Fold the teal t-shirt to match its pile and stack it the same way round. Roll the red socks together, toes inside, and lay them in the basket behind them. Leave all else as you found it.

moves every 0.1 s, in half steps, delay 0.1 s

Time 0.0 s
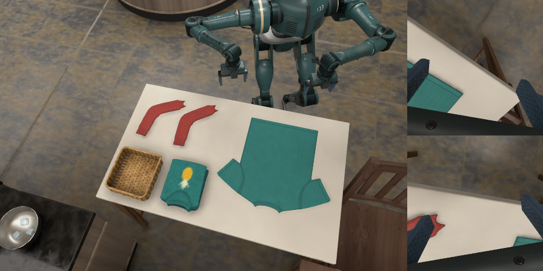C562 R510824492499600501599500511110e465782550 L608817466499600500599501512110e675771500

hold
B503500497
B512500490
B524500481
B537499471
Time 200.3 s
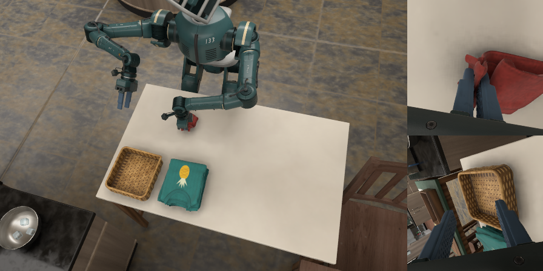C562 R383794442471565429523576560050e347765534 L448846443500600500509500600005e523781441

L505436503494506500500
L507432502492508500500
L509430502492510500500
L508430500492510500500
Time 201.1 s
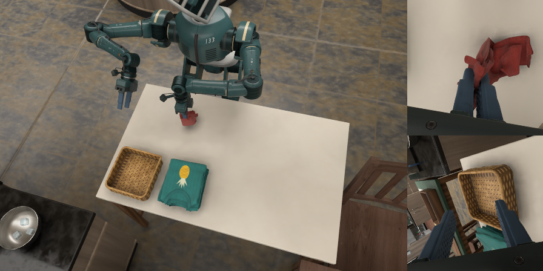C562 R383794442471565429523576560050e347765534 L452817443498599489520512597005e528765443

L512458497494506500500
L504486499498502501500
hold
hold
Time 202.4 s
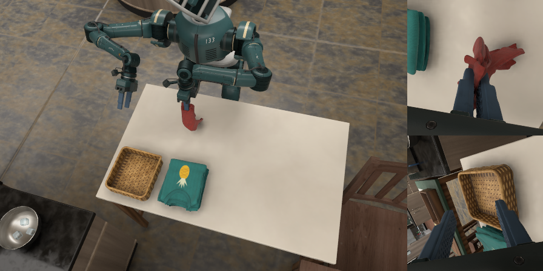C562 R383794442471565429523576560050e347765534 L456797440490597479528522593005e536757445

L514438492492508507500
L516440489492508507500
L519440486490508509500
L522442483490508509500
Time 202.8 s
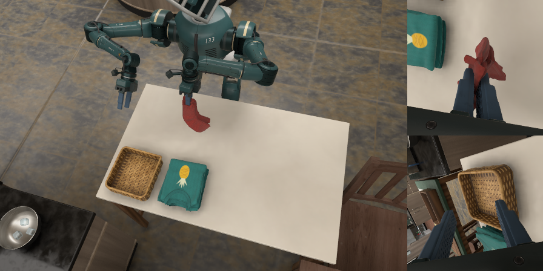C562 R383794442471565429523576560050e347765534 L460784438484595474532530590005e541751448

L524444482490510507500
L522444481490508507500
L522444481490508509500
L524442482490508509500
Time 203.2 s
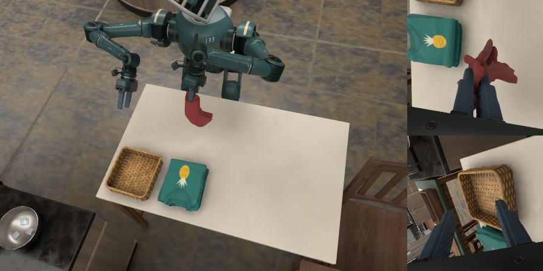C562 R383794442471565429523576560050e347765534 L465770434475592468536539585005e549749450

L524442482490508509500
L522444483490508509500
L523444481488508510500
L523442481488508508500
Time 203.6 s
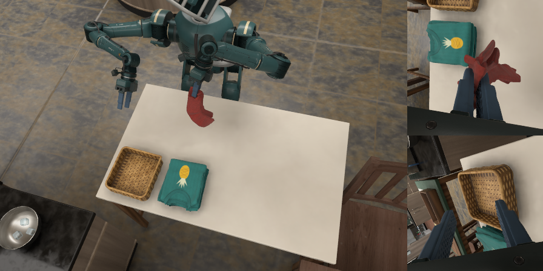C562 R383794442471565429523576560050e347765534 L470758431467587464538547580005e554747453

L524442482490508507500
L522444483490510509500
L522444483490510509500
L524444482490508509500
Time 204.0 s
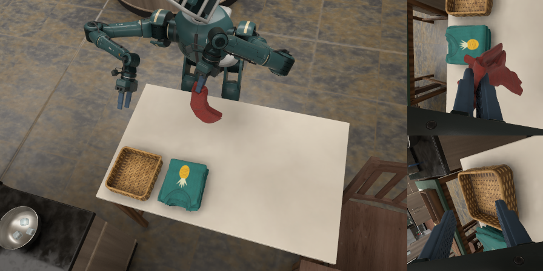C562 R383794442471565429523576560050e347765534 L474747427460583460539555574005e556746454

L522442483490508509500
L522442481490508509500e512486513
L522444483490508509500
L523446485490508507500
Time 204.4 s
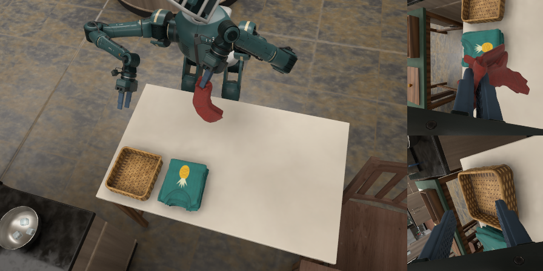C562 R383794442471565429523576560050e347765534 L479735423452577458540562567005e559744456

L516466489493504504500
hold
hold
hold
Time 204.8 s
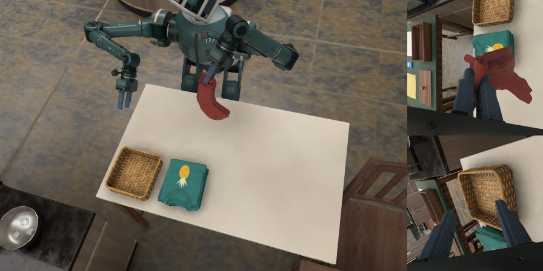C562 R383794442471565429523576560050e347765534 L482727421448573456540567563005e560743458

hold
hold
hold
hold
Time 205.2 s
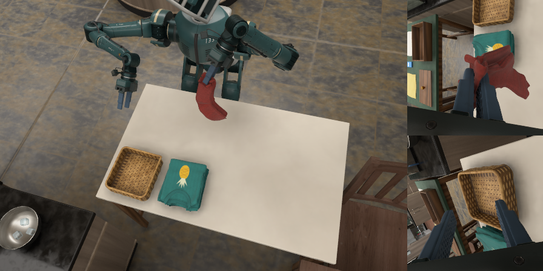C562 R383794442471565429523576560050e347765534 L482727421448573455540567563005e560743458

hold
hold
hold
hold
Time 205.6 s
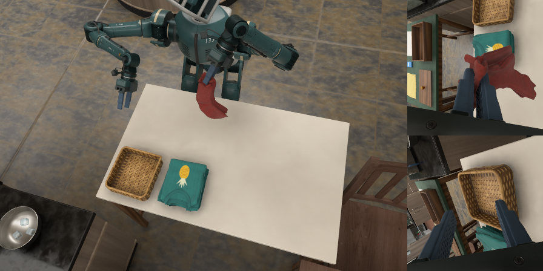C562 R383794442471565429523576560050e347765534 L482727421448573455540567563005e560743458

hold
hold
hold
hold
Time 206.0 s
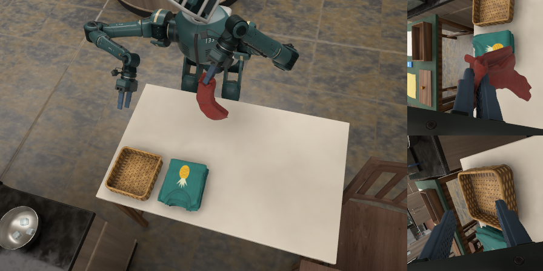C562 R383794442471565429523576560050e347765534 L482727421448573455540567563005e560743458

hold
hold
hold
hold
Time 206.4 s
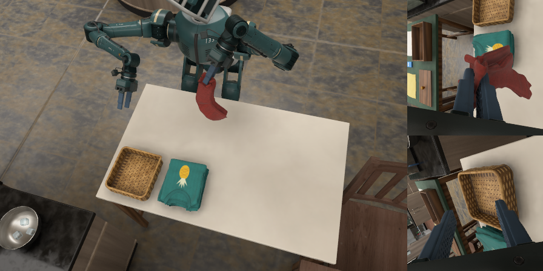C562 R383794442471565429523576560050e347765534 L482727421448573455540567563005e560743458

hold
hold
hold
hold
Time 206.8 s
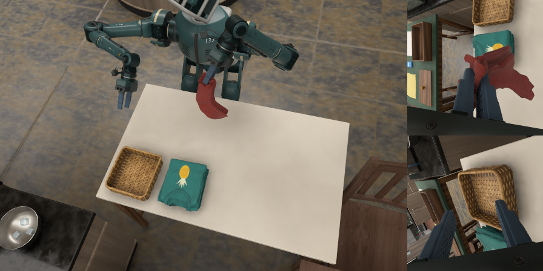C562 R383794442471565429523576560050e347765534 L482727421448573455540567563005e560743458

hold
hold
hold
hold
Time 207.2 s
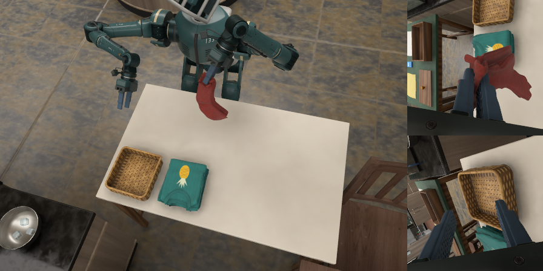C562 R383794442471565429523576560050e347765534 L482727421448573455540567563005e560743458

hold
hold
hold
hold
hold
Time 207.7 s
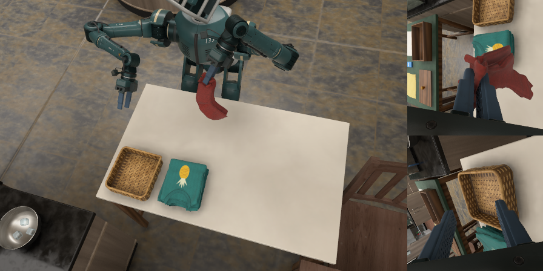C562 R383794442471565429523576560050e347765534 L482727421448573455540567563005e560743458

R499498498499500502515
R497490488493494512500
R493482477487490527500
R493478471485488534500
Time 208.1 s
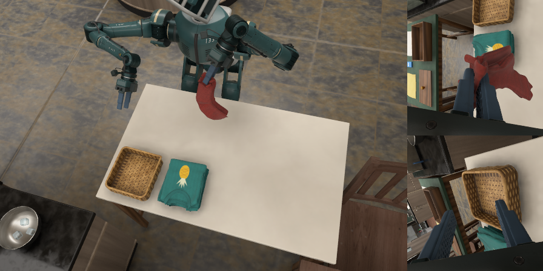C562 R382792439468558425514581557050e347765533 L482727421448573455540567563005e560743458

R497476470486488536500
R498476471487488535500
R500474473487488535500
R501474475487488535500e507490488
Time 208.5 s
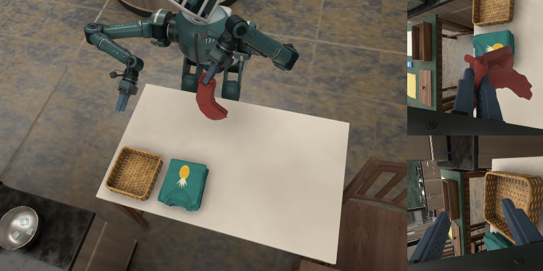C562 R381788434462544418490586550065e347765531 L482727421448573455540567563005e560743458

R503474474488490537500
R503472476488490537500
R506474477488492537500
R506474479490492536500
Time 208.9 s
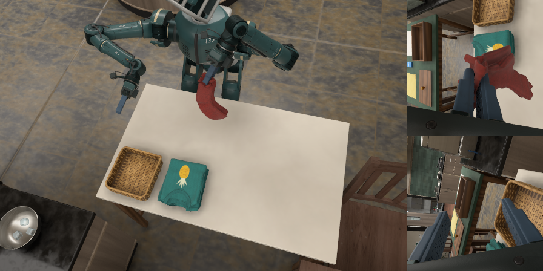C562 R382782429460526412464583541065e349763528 L482727421448573455540567563005e560743458

R509474481490492536500
R511474482490494536500
R514476483489494539500
R514476483490494538500
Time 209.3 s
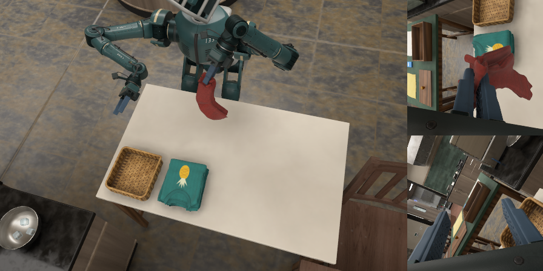C562 R384777424459508409440573533065e350762524 L482727421448573455540567563005e560743458

R514476485490496538500e510486485
R517476487490496536500
R519476488490496536500
R519478488490498538500
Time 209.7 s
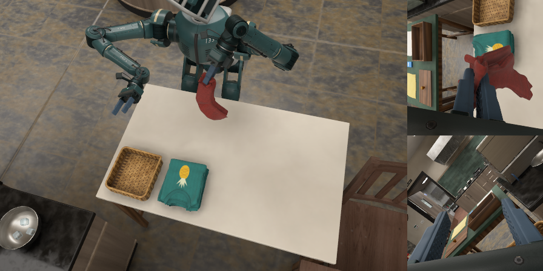C562 R388772421463491408421555526065e352760521 L482727421448573455540567563005e560743458

R520478490489498539500
R521480492490500538500
R523482493490500536500
R525480493490500536500
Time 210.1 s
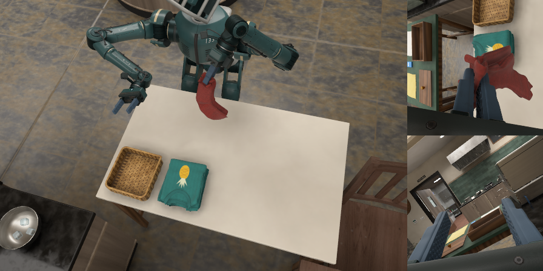C562 R392767419469475408408532523065e354759517 L482727421448573455540567563005e560743458

R525484493490500538500e517486480
R525482495489502539500
R528484496488502537500
R530486497488502537500e508508483
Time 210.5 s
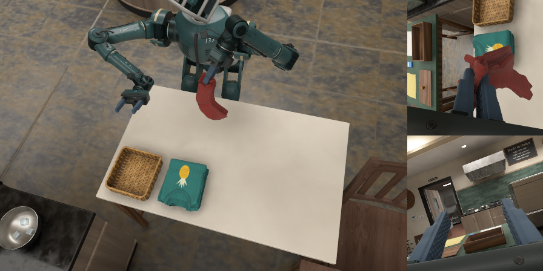C562 R398763418479458412402505521065e358756512 L482727421448573455540567563005e560743458

R530488497489504539500e502514487
R531488499490504536500e506512486
R533488499488504537500e504514486
R533490499488504537500e506510486
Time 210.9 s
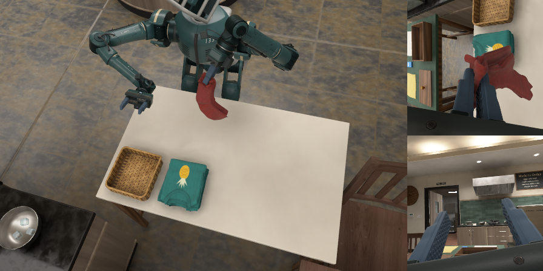C562 R404761417488448415405483524065e359758510 L482727421448573456540567563005e560743458

R534494500488506537500e510504485
R534494502486506537500e508510485
R534496502486506536500e506514486
R534498502486506536500
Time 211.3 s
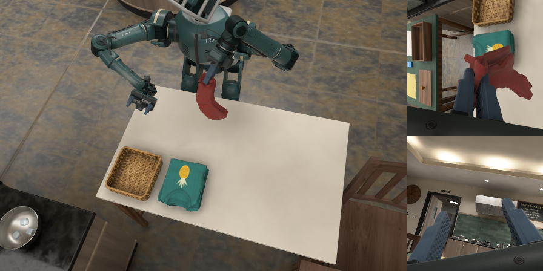C562 R411759418500439421414460531065e360760507 L482727421448573455540567563005e560743458

R537498504486506536500e507506488
R537500504486506536500e502516491
R537502504486508536500
R537504504483508534500e503512491
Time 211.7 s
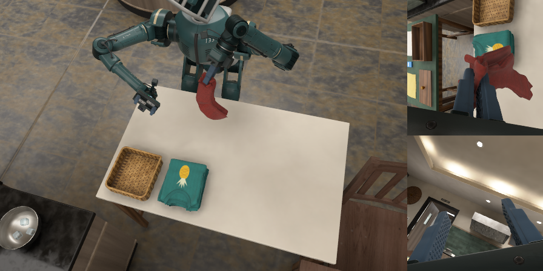C562 R419759418513433427428443540065e362763504 L482727421448573455540567563005e560743458

R537504506483508534500e503512491
R537508506483508534500
R537506506483508534500
R538510508483508534500e507508489 L500500500
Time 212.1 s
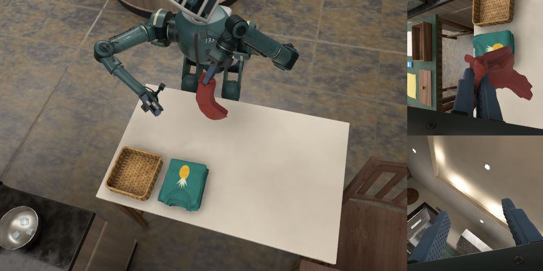C562 R427760419527429435447433552065e363765501 L482727421448573455540567563005e560743458

R538510508481508535500e505514490
R537514506481508533500
R538514508481508533500
R538516508478508532500e507510489
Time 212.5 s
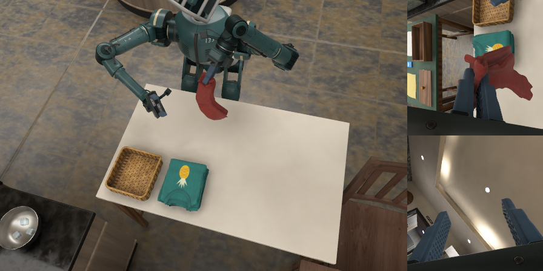C562 R435763421541429443468430564065e365766499 L482727421448573455540567563005e560743458

R536516508478508532500e504514493
R536518508478508532500
R536518508478508532500
R538520508478508532500e506510492
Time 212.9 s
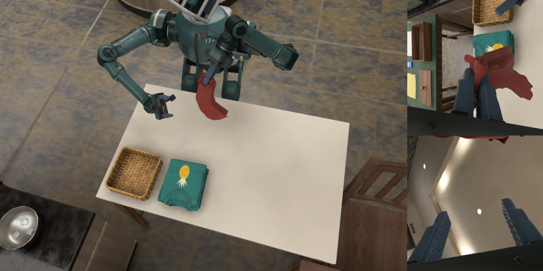C562 R443766422554431451488436576065e367767497 L482727421448573456540567563005e560743458

R536524508477508530500e504516493
R532524509475508528500
R534524509476508530500
R534526509476508530500
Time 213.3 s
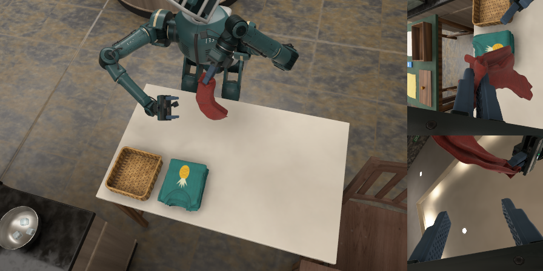C562 R451772424567438460508452588065e369769494 L482727421448573456540567563005e560743458

R534528509475508528500e510502491
R531528507475506528500e506514492
R531528507473506527500
R529530508473506527500
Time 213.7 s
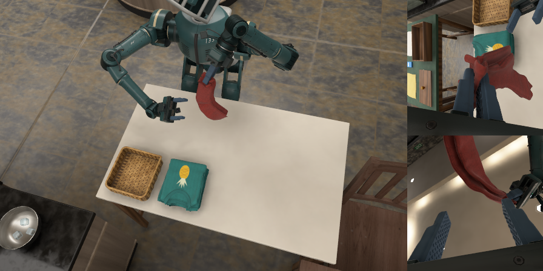C562 R457777426576445466520470593065e371770493 L482727421448573455540567563005e560743458

R529532508473506527500e505510494
R527532507473506527500e503514495
R523532506474506524500e499516498
R514520504484504515500
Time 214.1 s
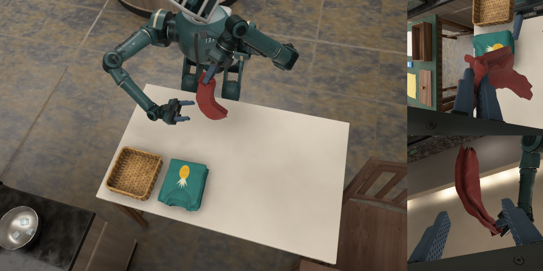C562 R464785428586456474528497596065e372773491 L482727421448573455540567563005e560743458

hold
R500500500
hold
hold
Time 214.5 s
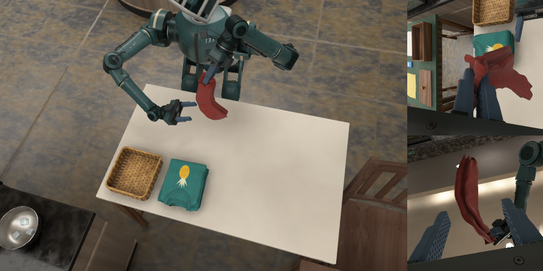C562 R465785428586457474529500596065e372774491 L482727421448573456540567563005e560743458

hold
R500500500
R513498496
R551490483498500494500
R583484471497500490500
R591484469497500488500
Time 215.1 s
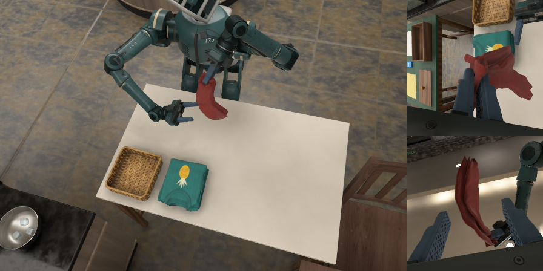C562 R472784425585455475529500596065e379776486 L482727421448573455540567563005e560743458

R579486472497502490500e570520461
R568486476497502490500
R559488480498500492500
R545492484498500494500
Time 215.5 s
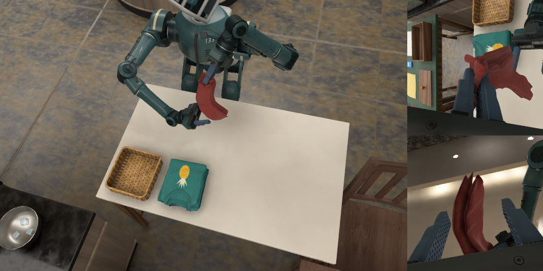C562 R488781420582448476529501596065e393781479 L482727421448573455540567563005e560743458

R534494488501502496500
R522494491
R513498496499500498500
hold
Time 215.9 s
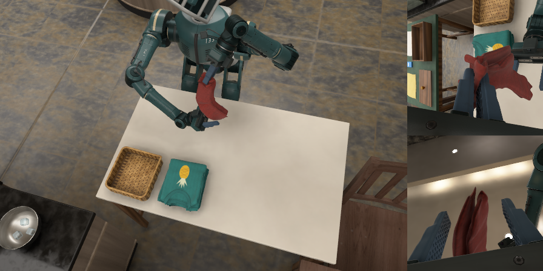C562 R494780417580446475529500596065e397782477 L482727421448573455540567563005e560743458

hold
R500500500
hold
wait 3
R498494501500500500491
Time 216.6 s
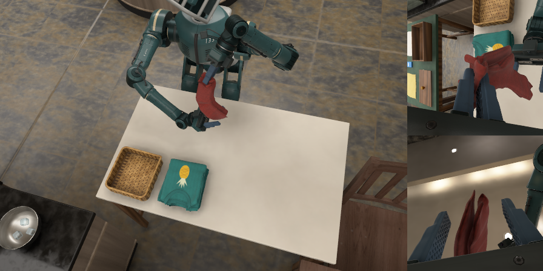C562 R495780417580445476529500596065e398783477 L482727421448573455540567563005e560743458

R494490502
R494492502500500500491
R498496501500500500491
R500500500500500500491
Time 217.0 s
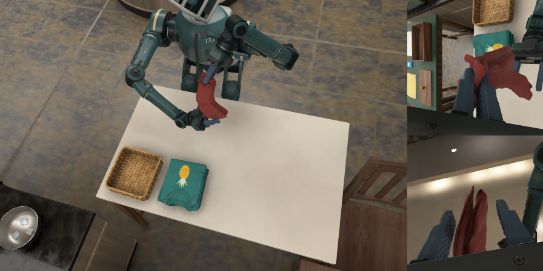C562 R494778417580445476529500596047e397782477 L482727421448573455540567563005e560743458

R500500500500500500491
R500500500500500500491
R500500500500500500491
R500500500500500500491
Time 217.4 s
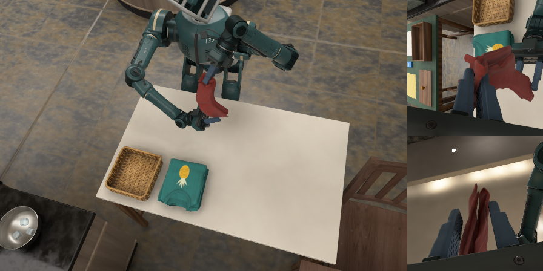C562 R494778417580445476529500596030e397782477 L482727421448573455540567563005e560743458

R500500500500500500491
R500500500500500500491
R500500500500500500491
R500500500500500500493
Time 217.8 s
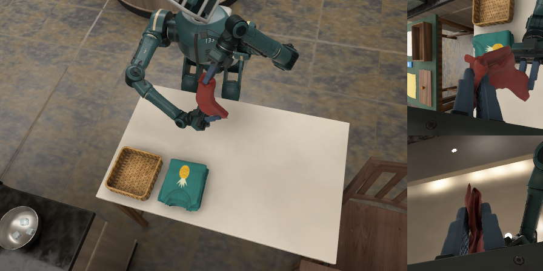C562 R494778417580445476529500596012e397782477 L482727421448573455540567563005e560743458

R500500500500500500495
hold
R500500500500500500497
hold
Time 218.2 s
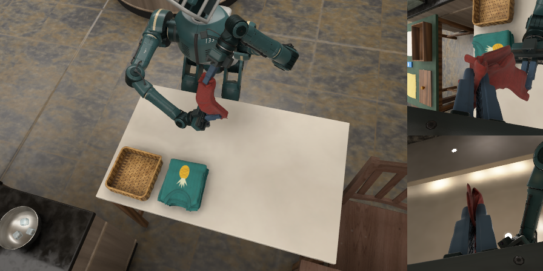C562 R494778417580445476529500596004e397782477 L482727421448573455540567563005e560743458

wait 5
R500500500502500499500 L501500502
R497498497508494500500 L505500517502500499500
R494496495516490499500 L510502533504498499500
R494494493521488500500 L512506540503496497500
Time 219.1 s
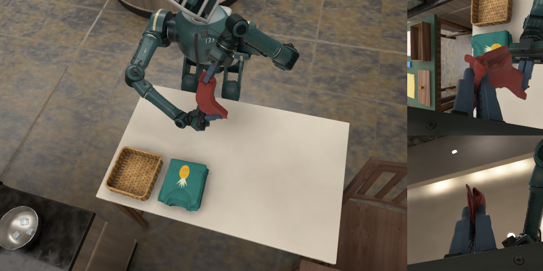C562 R494778417581446475526495596004e397781477 L483727424449574456540566564005e561743458

R494496493525486499500 L512510542505496496500
R494496493525484501500 L512514540507498496500
R494496493527484500500 L512516540507498496500
R491494492527486498500 L510520541507496496500
